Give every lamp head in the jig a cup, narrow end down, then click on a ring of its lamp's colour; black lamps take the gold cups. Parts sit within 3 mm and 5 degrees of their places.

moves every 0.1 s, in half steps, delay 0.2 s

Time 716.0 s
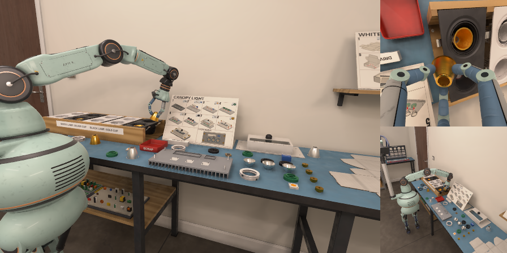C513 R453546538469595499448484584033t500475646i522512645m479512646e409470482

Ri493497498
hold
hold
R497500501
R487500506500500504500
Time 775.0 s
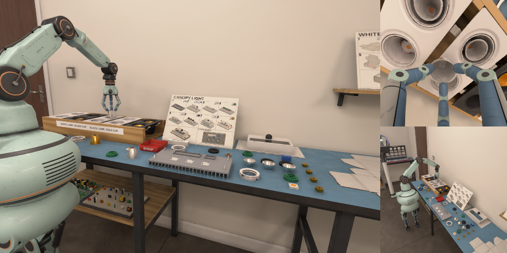C513 R380544571500600500402500520039t500473646i524514647m476513647e350444497

R587508511501532498500
R560524509501522498500
R536536506501512498500
R517536503500506500500
R504526500
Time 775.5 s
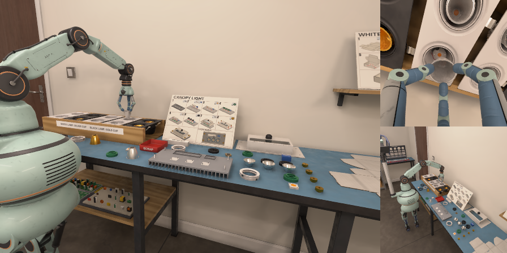C513 R403546574500600499412500547039t500473646i524513646m476513647e364455501

R500514500
R497504501501500498500
hold
hold
R500508500
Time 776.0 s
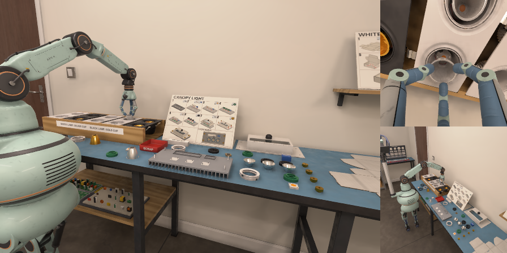C513 R405551574500600500413500550039t500473646i524513646m476513647e366458503

R500516500
R498528499
R498534499
R497530501
R499518502502500501500
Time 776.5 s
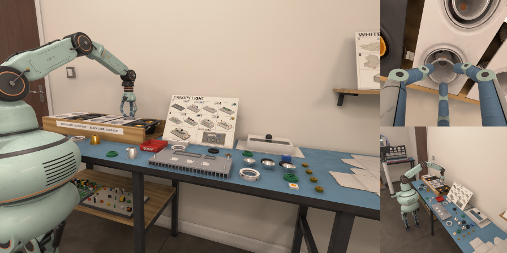C513 R405555574501600500413501550039t500473646i524513646m476513647e366459503

R500510500t500504499i494497498m506497498
Rt500500499i499500499m501500499
Rt500497500i502502500m498502500
Ri503502500m497502500
Rt500497501
